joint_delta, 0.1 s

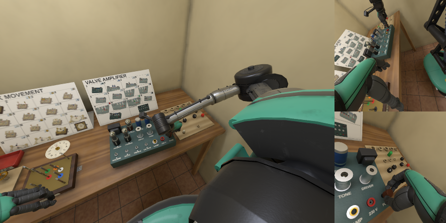R joints 82 63 -113 129 41 -98 140, 354 -284 96, 3 -1 -100, 41 -91 2, 13, tips 15 32 123, 23 60 125, 5 61 125, -10 42 56, -22 42 51. L joints 100 92 -116 128 108 -50 -52, 316 243 163, 0 0 -100, -26 97 0, 96, tips 15 12 123, 21 -106 124, 4 -106 125, -13 -107 122, -28 -104 102. Torso joints 384. Base. Head -37 42. Camera 74 -50 589, 58 -45 -68, -60 -80 1

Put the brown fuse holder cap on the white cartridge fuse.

R483475520470538474555487t502518493i498491497m500490496r500500500l501499501 L500499500499501500500500
